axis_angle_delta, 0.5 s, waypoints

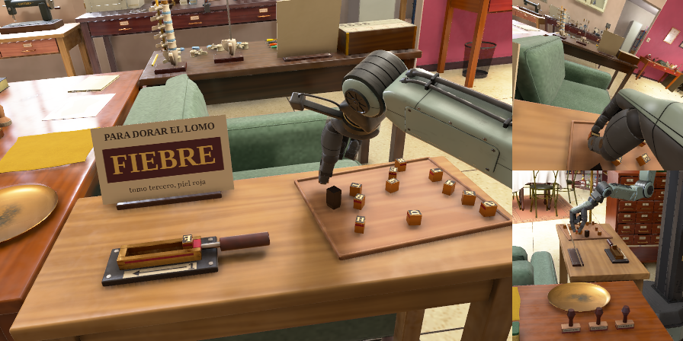R 611 208 828, 14 21 -97, 90 -44 3, 0, tips 20 40 148, 23 66 150, 8 54 76, -14 52 67. Camera -24 452 1213, 86 -15 -49, -21 -98 -7

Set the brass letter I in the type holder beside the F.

position: 0.5 -0.4 -0.1; rotation: 0.02 0.00 1.00 30.2; gripper: 0.0; thumb: 0.1 0.9 -0.2; index: 0.1 -0.9 -0.3; middle: 0.0 0.0 0.0; ring: 0.0 0.0 0.0
